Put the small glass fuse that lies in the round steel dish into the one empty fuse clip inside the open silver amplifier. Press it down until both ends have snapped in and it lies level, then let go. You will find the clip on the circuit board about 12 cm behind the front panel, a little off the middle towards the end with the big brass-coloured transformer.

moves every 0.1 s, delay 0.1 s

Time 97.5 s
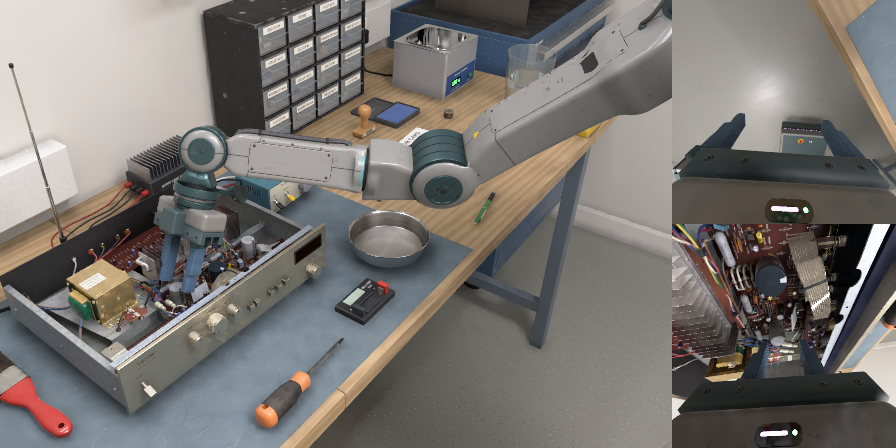C535 R437669453476589461578493437049e540630473 L475673317500600500486500599110e563637330

R509461523516499496540
R509464524517499496539
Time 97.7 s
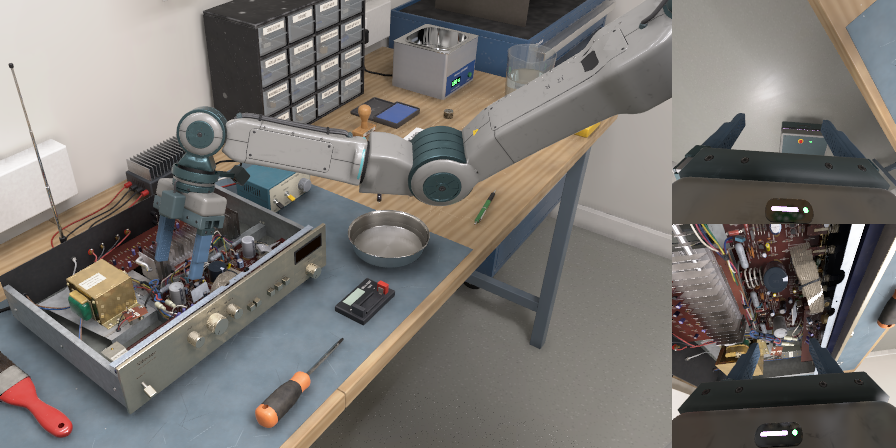C535 R438663457478592468578497437083e540629473 L475673317500600500486500599110e563637330

R509469522515500496500
R507477516511500497500
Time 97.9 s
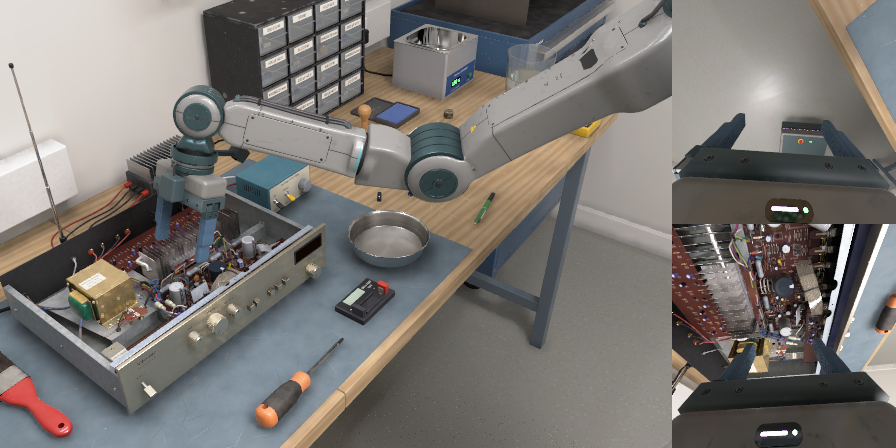C535 R439657461480595477578501437100e538628473 L475673317500600500486500599110e563637330

R505484510507500498500
R503491505
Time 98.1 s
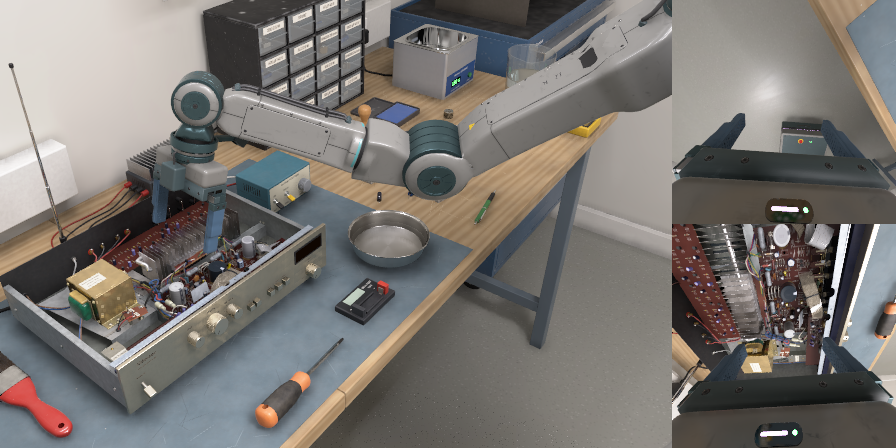C535 R440654463481597482578504437110e538627473 L475673317500600500486500599110e563637330

R502495502
hold
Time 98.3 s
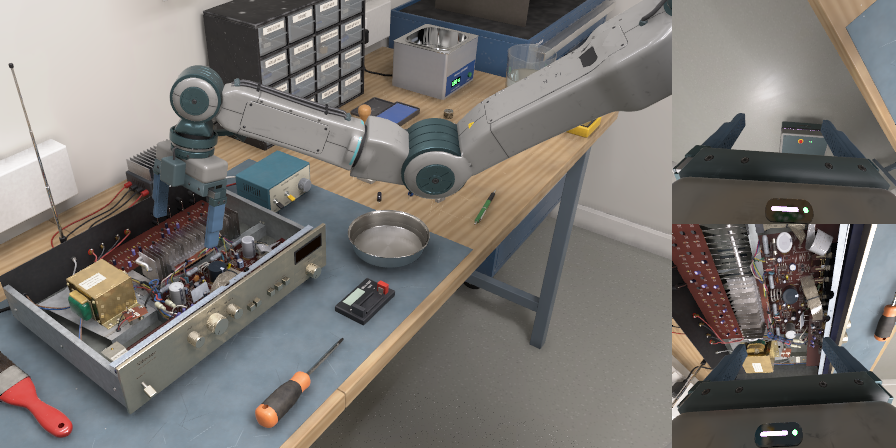C535 R440653464482597483578504438110e537626473 L475673317500600500486500599110e563637330

hold
hold
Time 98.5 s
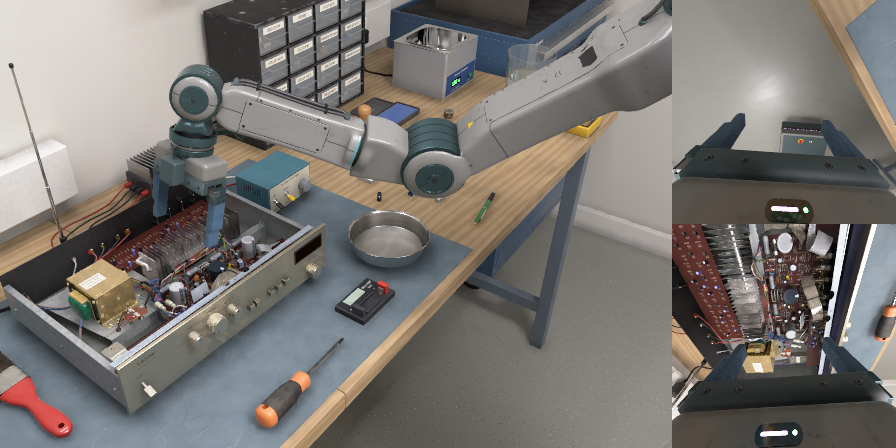C535 R440653464482597483578504438110e537626473 L475673317500600500486500599110e563637330

hold
hold
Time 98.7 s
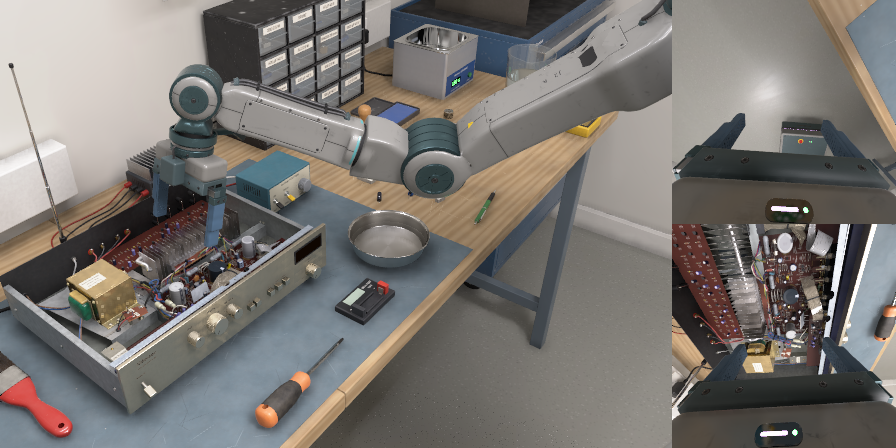C535 R440653464482597483578504438110e537626473 L475673317500600500486500599110e563637330

hold
hold
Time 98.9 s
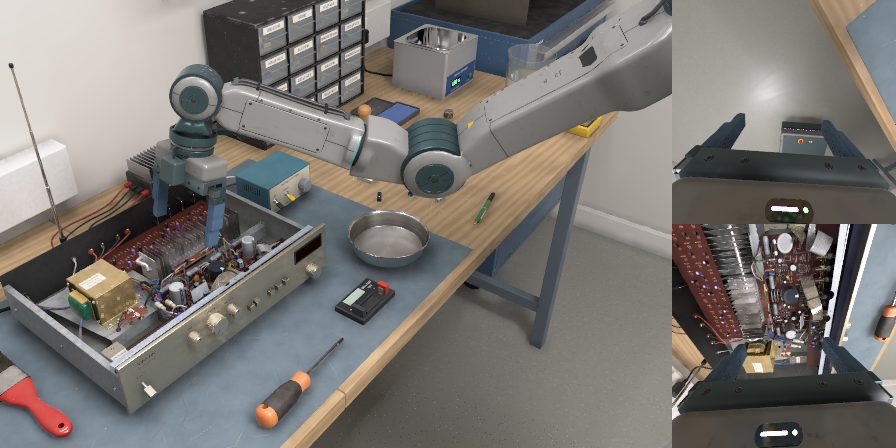C535 R440653464482597483578504438110e537626473 L475673317500600500486500599110e563637330

hold
hold
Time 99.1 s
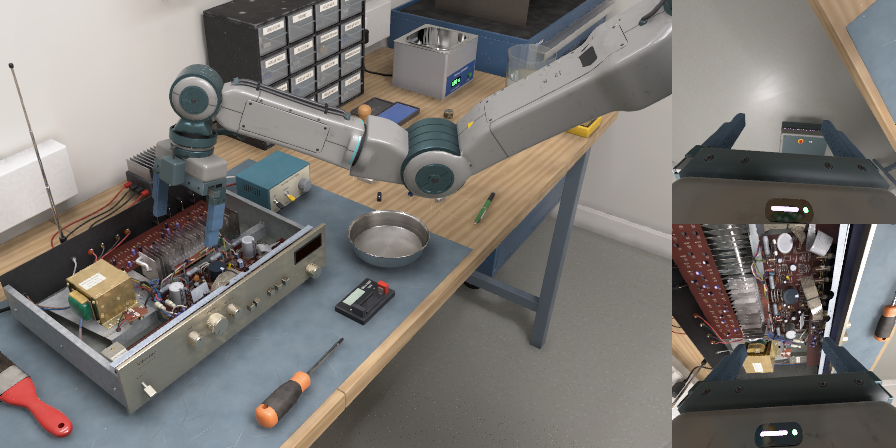C535 R440653464482597483578504438110e537626473 L475673317500600500486500599110e563637330

done
